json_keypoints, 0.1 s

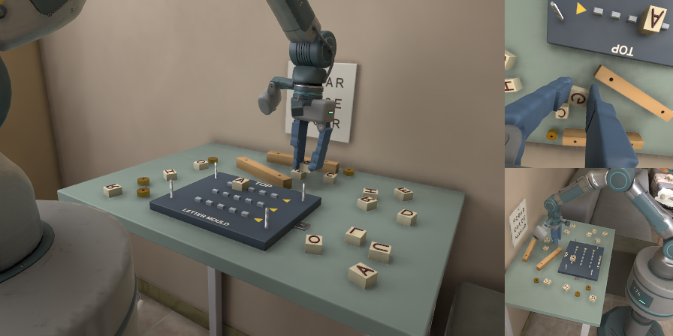R 391 -506 55, -4 6 -100, 80 60 1, 28. Base. Camera -348 -220 311, 92 -22 -32, -22 -97 2
{"arm": {"points": [395.0, -513.0, 175.0, 371.2, -519.9, 55.2, 409.9, -491.2, 55.5]}, "base": [0.0, 0.0, 0.000]}

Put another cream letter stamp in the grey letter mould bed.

{"arm": {"points": [379.2, -477.3, 190.9, 365.5, -489.1, 70.8, 382.8, -457.1, 71.2]}, "base": [0.0, -0.1, 0.000]}
